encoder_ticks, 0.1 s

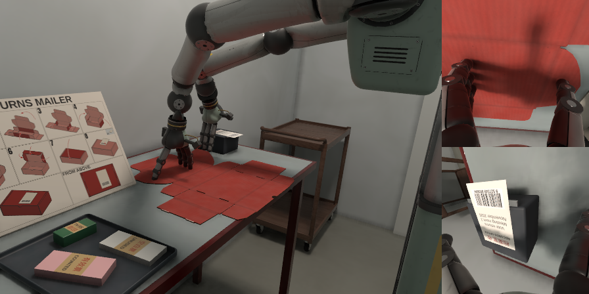R joints 81 -1 -135 27 -76 12 38, 657 -288 74, -2 -47 -88, 5 88 -47, 126, tips 0 -103 125, 23 100 131, 0 101 129, -23 101 131. L joints 79 1 -118 50 -55 4 52, 642 33 19, 14 -4 -99, 5 100 -3, 126, tips 0 77 145, 23 -73 147, 0 -74 147, -23 -74 147. Torso joints 818. Base. Camera -17 865 407, 48 -83 -28, -86 -51 6
2964,2036,514,2358,1178,2179,2478,126,0,-103,125,23,100,131,0,101,129,-23,101,131,2950,2055,705,2615,1423,2092,2644,126,0,77,145,23,-73,147,0,-74,147,-23,-74,147,818,0,0,2048

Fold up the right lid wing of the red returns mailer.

2966,2031,515,2352,1179,2191,2472,126,0,-102,125,23,106,125,0,108,122,-23,106,124,2940,2049,697,2604,1431,2089,2639,118,0,64,149,23,-56,152,0,-74,147,-23,-74,147,817,0,0,2048
